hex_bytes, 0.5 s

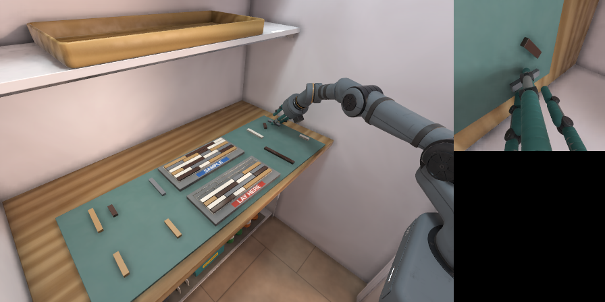R 282 572 1030, -26 75 61, -94 -34 2, 45. Camera 612, 2 61 79, 100 -4 0

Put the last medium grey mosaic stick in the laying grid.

8597C384D7FB7E87F9C67
